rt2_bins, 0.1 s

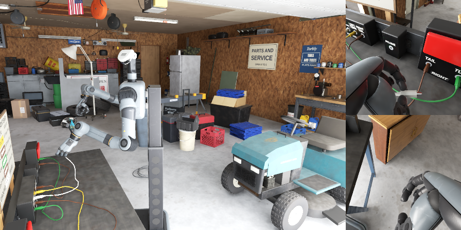R 471 -256 1126, -41 21 -89, 91 -1 -43, 11, tips 17 27 107, 26 65 109, 6 44 75, -13 40 67. L 496 237 977, 44 -36 -83, -32 -92 23, 0, tips 15 -33 108, 25 -55 109, 6 -45 64, -14 -43 56. Base. Camera -84 1728 1597, -9 -97 -24, -100 9 1

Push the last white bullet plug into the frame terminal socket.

0 128 128 128 128 128 128 227 128 128 128 128 128 128 128 128 128 128 128 128 128 135 130 125 127 142 254 128 129 128 128 128 128 128 128 128 128 128 128 128 128 128
